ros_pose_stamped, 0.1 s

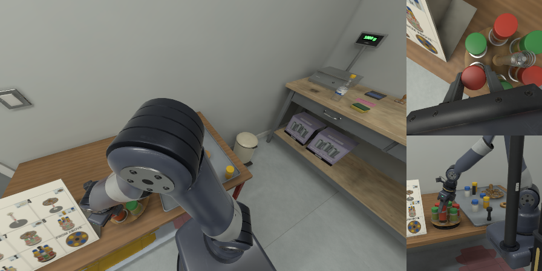R 319 362 120, 24 26 -94, 73 -68 0, 41. Base. Camera 13 119 708, 63 -32 -71, -45 -89 0
pose: {position: {x: 0.3185, y: 0.3624, z: 0.1198}, orientation: {x: -0.903, y: -0.392, z: -0.164, w: 0.071}}
gripper: {position: 0.0411}
base: {forward: 0.0000, left: 0.0000, turn_left: 0.000}

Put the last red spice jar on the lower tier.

pose: {position: {x: 0.3178, y: 0.3615, z: 0.1162}, orientation: {x: -0.903, y: -0.392, z: -0.163, w: 0.071}}
gripper: {position: 0.0325}
